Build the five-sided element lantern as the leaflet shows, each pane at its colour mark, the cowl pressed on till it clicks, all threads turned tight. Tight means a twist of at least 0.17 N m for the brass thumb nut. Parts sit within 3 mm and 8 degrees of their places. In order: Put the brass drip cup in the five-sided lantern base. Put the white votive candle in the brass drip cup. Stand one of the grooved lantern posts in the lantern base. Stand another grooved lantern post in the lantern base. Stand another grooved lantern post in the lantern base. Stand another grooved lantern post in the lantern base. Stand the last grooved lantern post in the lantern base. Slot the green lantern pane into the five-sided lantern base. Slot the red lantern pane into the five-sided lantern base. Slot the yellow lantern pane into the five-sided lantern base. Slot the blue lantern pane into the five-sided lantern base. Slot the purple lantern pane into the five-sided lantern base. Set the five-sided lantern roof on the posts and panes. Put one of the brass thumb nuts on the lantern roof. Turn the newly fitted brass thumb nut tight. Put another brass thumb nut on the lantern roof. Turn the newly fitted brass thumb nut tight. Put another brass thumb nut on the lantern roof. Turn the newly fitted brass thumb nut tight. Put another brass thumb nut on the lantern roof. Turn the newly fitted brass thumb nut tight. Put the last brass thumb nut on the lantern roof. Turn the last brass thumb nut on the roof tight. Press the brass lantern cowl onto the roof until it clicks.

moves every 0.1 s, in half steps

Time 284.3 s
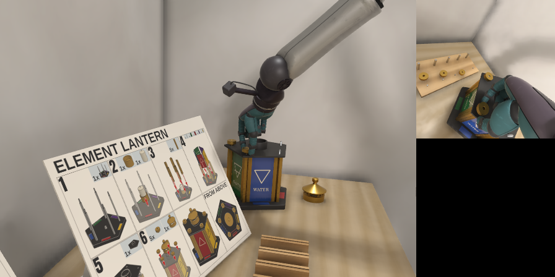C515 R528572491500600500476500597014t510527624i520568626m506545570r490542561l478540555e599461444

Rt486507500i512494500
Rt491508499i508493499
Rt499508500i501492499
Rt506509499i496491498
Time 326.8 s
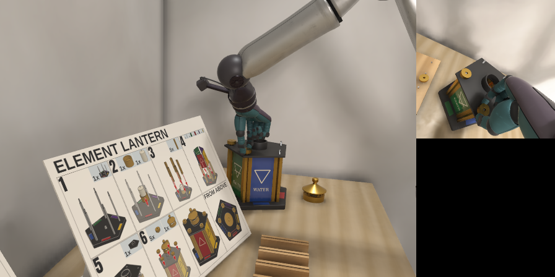C515 R527573491500600500554500584008t516531624i516564625m507543572r490541564l479539557e584470445

Rt503529487m500500497r500500497l501501497
Rt503532486i506468485m500500497r500500497
Rt503536483i507465482m500500497l501501498
Rt504539480i508462479m500500497r500500497l500500498
Rm500500497l500500498
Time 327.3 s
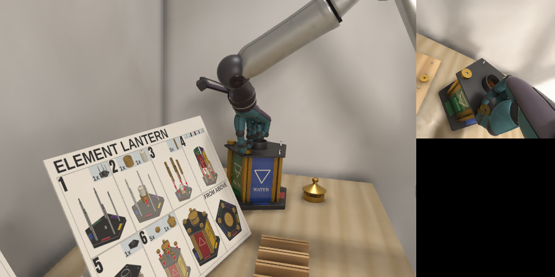C515 R527573492500600500554500584007t516531624i516563625m507543568r490541560l479540554e584470445

Rm500500497r500501497l500500498
R504498499500504500500
R506498499500512500500t504538481m500501498r499501498l500501498
R506498499500522500500
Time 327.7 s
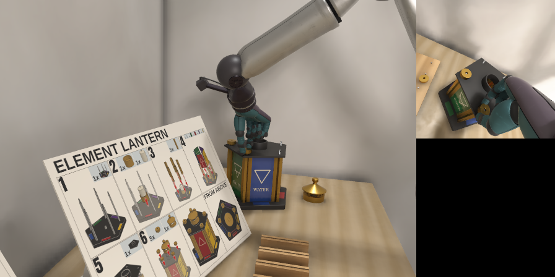C515 R527573492500600500556500583007t516532624i516563625m507544564r490542557l479540552e583470445

R507498497500530500500
R507498497498534500500m500501499r500501499l500501500
R507498497498534500500e482518513
R507498497498532498500
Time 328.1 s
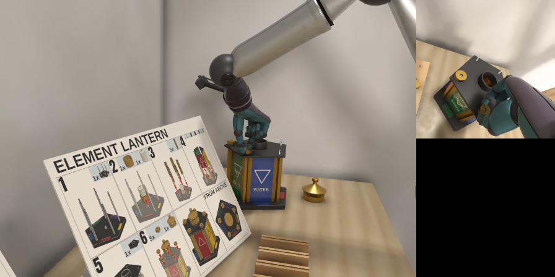C515 R527573492500600500570500572007t513532624i516563625m507545563r490542556l478542551e581473445

R507498495500522498500
Rt509538480
R509498495500506500500
hold
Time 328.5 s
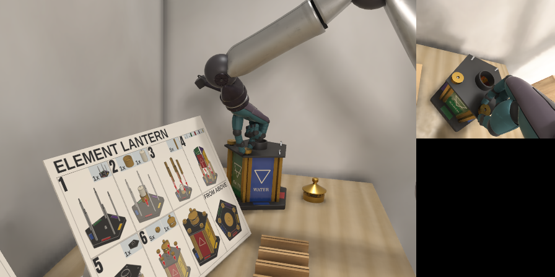C515 R527573492500600501576500565007t512532624i517563625m507545563r490543556l478542551e579474446

R507498495498502500500
hold
Rt510539480i506463480
R507498495498508500500
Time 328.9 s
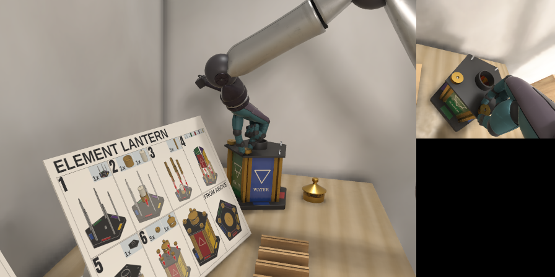C515 R527573492500600500576500565007t513531624i517563625m507545563r490543556l478542551e579474446

R507498493500520500500
R507498493500532498500
R507498493498538498500
R507498493498532498500
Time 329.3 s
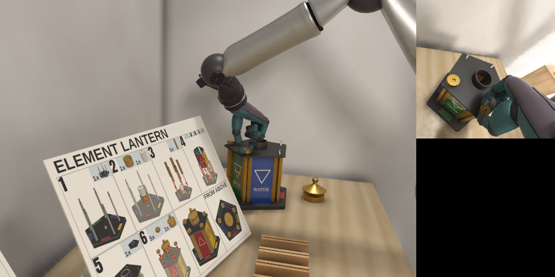C515 R527573492500600501583500556007t513531624i517563625m507545563r490543556l478542551e577476447

R507498493498520500500t511539480i506463480
hold
hold
hold
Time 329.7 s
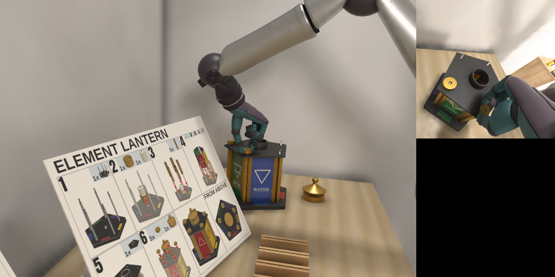C515 R528573492500600500589500546008t514531624i517563625m507545563r490543556l478542551e576477448

R505498495t508531487i504471487
R503498496t503511497i501489497
Rt500499500i500501500
Rt500497500i500503500
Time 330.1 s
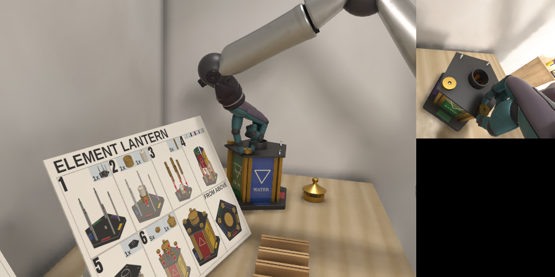C515 R528572492500600500589500546011t514529624i517565626m507545563r490543556l478542551e576478448

Rt500496500i500504500
Rt500493500i499506500m500499505r500500503l501498502
Rt501495500i499506500m500498507r500499504l500499503
Rt501498500i499501500m499498508r500498507l501498506
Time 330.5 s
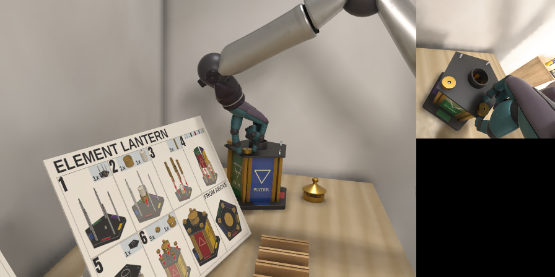C515 R528572491500600500589500546019t514523624i516571625m507544567r490542559l478541553e576478448

Ri499499500m499500506r500499504l500499504
Rr500501503l500500503
R504500501r500500502l500500502
Rm500500501r500500502
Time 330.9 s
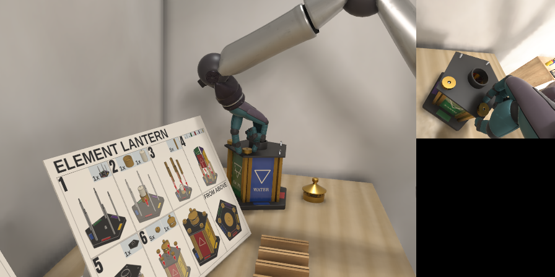C515 R528573491500600500589500546019t515523624i515570626m506544573r490541564l478540558e576478448

Rm500500501
Rr500499501l500500501
R502498500m500500501r500499501
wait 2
Rt500505500i500495500
hold
R502498500i500494500
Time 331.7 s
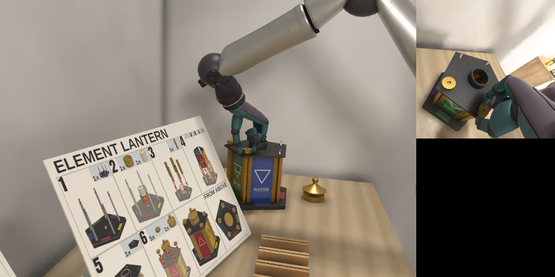C515 R528572491500600500589500546015t515526624i515568626m506543574r490540566l478539559e576478448

Rt500504500i500494500
Rt500504500i500496500
Rt500506499i501492498
Rt502521493i504477491m500500497r500500498l501500498
Rt504535484i507464482r500500497
Rt505539480i508461478m500500497r500500497l501500497
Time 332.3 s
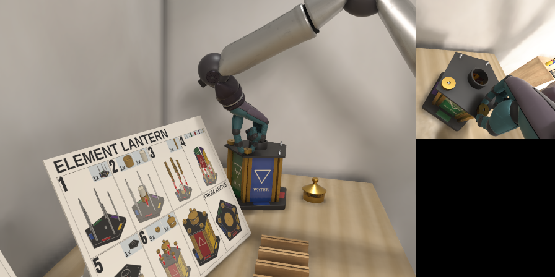C515 R528572491500600500589500546008t515530624i516563626m506543572r490540564l479540558e576478448

Rt505539481i508460478m500500497r500500497
Rm500500497r500500497l501500498
Rm500500497r500500497l500500498
Rm500500497r500500497l500500498
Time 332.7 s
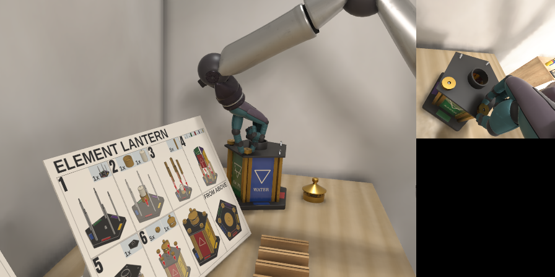C515 R528572491500600500589500546007t515531624i515563625m506544568r490540560l479540555e576478448

hold
Rm500500497r500501498l500501498
R502498500500506500500
R502498500500518500500m500500497r500501498l500501498
R502498500500528500500
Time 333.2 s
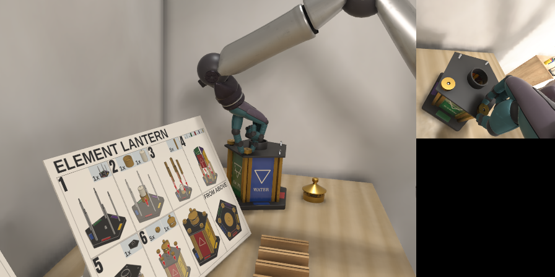C515 R528572491501600500591500542007t515531624i515563625m506544564r490541557l479541552e575478448

R502498500500534500500
R502498500500534500500m500501499r499502499l500501499
R502498498500534500500e489520518
R502498498500528500500
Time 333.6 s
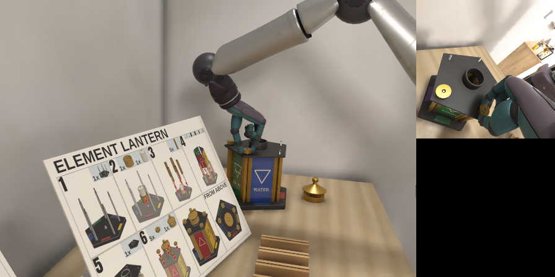C515 R528572492501600500597499524007t511531624i516563626m506545563r490542556l478542551e573482450

R502498498500518500500t511538481
hold
hold
hold
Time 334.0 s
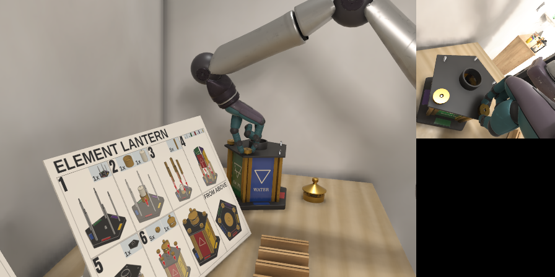C515 R528572492501600500599499516007t510531624i516563626m506545563r490543556l478542551e573483452

R503498496500516502500t513538480
R503498494500532502500
R503498496500544502500t514538480i507461478
R503498496498544500500
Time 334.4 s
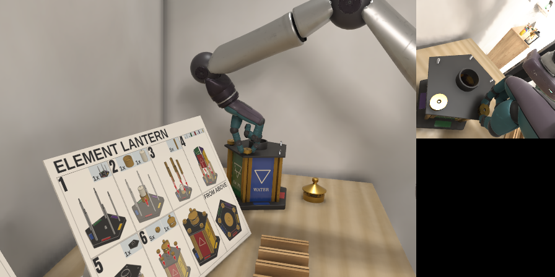C515 R528572492500600501600500502007t508532623i517563625m506545563r490543556l478542551e572484453

R503498496498532500500
Rt517539480
R501498494
hold
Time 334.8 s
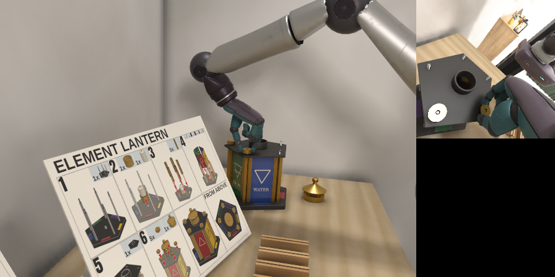C515 R528573492501600500599499488007t513531624i517561625m506545563r490543556l478542551e571486455

hold
R502498498500500500500
hold
Rt513539480i506463480
hold
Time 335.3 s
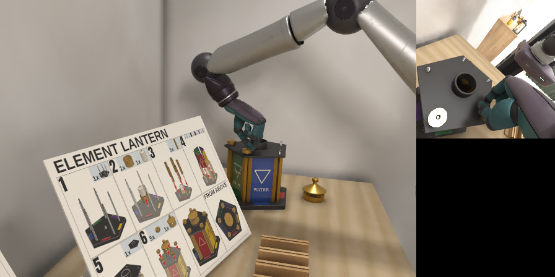C515 R529573493502600500599498488000t524551617i517555623m506545563r490543556l478542551e571486455

Rt496517490i507467480
Rt493508496i507469481
Ri507469481
Rt496508496
Rt496502499i505475486m500500502r500500501l500499501
Rt492485506i500494497m500499505r500499504l500500503
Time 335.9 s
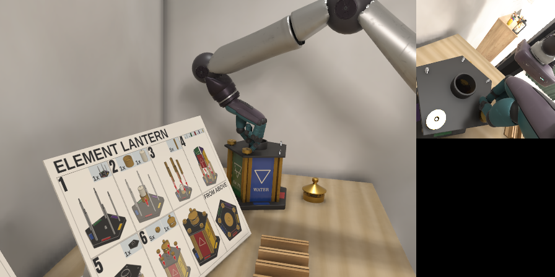C515 R530573493502600500599498488000t527558614i517553623m506545563r490543556l478542551e571486455

Rt490469509i498513502m500499509r500498508l500499505
Rt490467509i497517503m500499505r500499505l501498505
Rt491472507i498516502l501499503
Rt489474506i499509501m500500502r500500502l500500502
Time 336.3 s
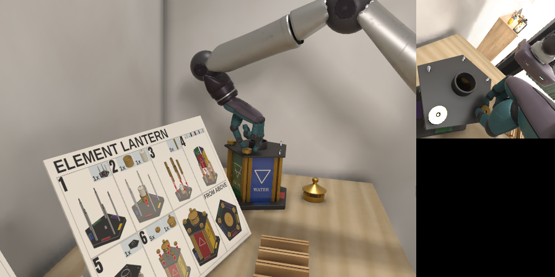C515 R528572492501600500599499488012t520530622i514570626m507543570r490541563l478540556e571486455

Ri499502500l500500502
Rt499499500i500499500r500500502
Rt501504500m500500502r500500502
Rl501500501
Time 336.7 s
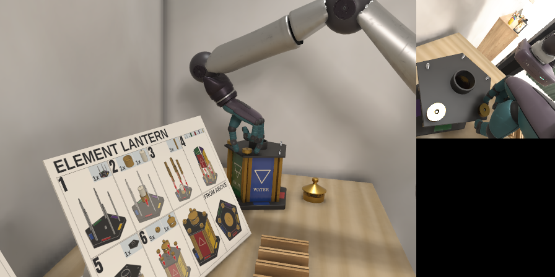C515 R528572492501600500599499488022t514521624i514572626m507543572r490541565l478540558e571486455

Rt501503500m500500502r500499501
Rl501499501
hold
hold
R501468496500494502500t500499500
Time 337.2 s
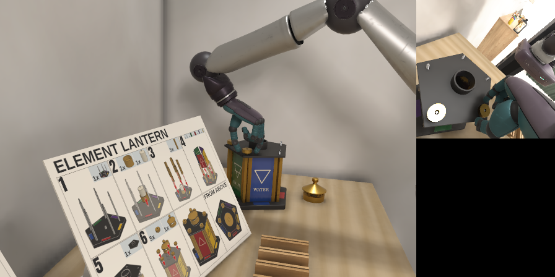C515 R528572492501600500599499488019t515524624i514572626m507543574r490540566l479539560e571486455

R497434491500482502500
R487402482500454502500
R474392474500428500500
R454396458500410500500
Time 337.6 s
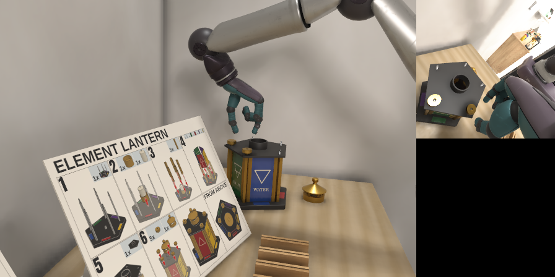C515 R525556489500600500598500518020t515523624i514572626m507543574r490540566l479539560e575480449

R437404448500404498500
R422412441500402500500e515472454
R414418444500402500500t500501500
R411422463502402500500
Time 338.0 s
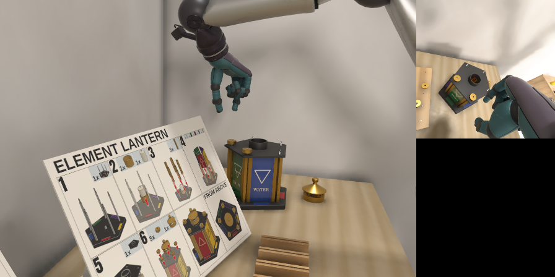C515 R513543480500600499577500564019t515523624i514572626m507543574r490540566l479539560e578474441

R413426488502402500500
R414426521500400502500
R416428545500400502500
R423446563500400502500
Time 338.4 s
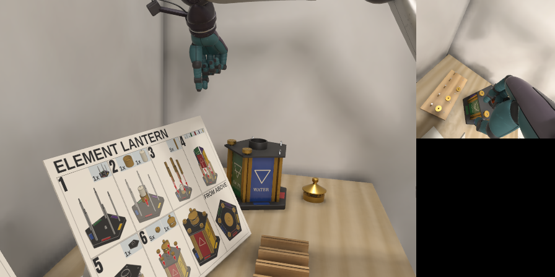C515 R495529482501600499520501598019t515524624i514572626m507543574r490540566l479539560e580472440

R433468566502402502500
R448504559502402502500e536488552
R462536547500402502500
R477572533500400502500
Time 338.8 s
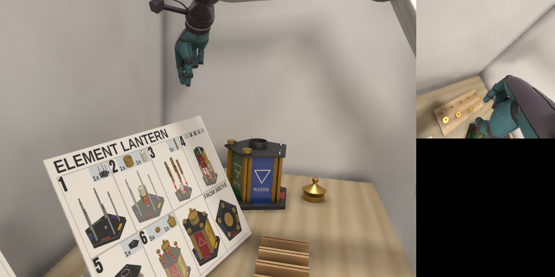C515 R486530492502600500461501592019t515524624i514572626m507543574r490540566l479539560e584471447

R487598520499400504500
R496622512497400504500
R501636504497402504500
R504644503498402502500e525558623
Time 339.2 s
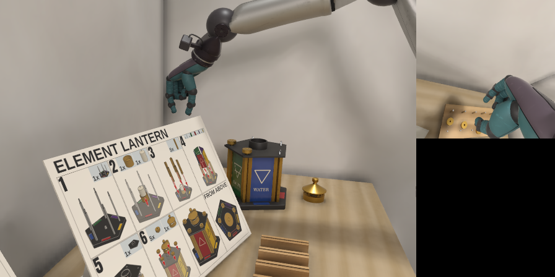C515 R484551493502600500416501554019t515524624i514572626m507543574r490540566l479539560e591472460

R504648501498402502500
R506646501497402504500
R506644503495402503500
R506638503495406503500
